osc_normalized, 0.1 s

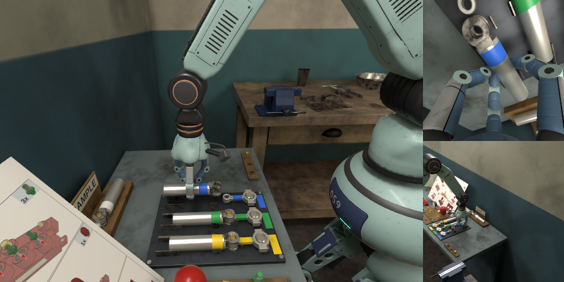R 457 -35 59, 2 2 -100, 88 47 3, 15, tips 0 -4 146, 31 19 146, -5 4 146. Base. Camera 422 414 432, -3 -88 -48, -100 4 -1

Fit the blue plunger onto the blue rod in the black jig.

[0.002, 0.001, -0.014, 0.011, -0.002, 0.012, 0.71, 0.000, 0.000, 0.000, 0.000, 0.000, 0.000, 0.000, 0.000, 0.000, 0.000, 0.000, 0.000]
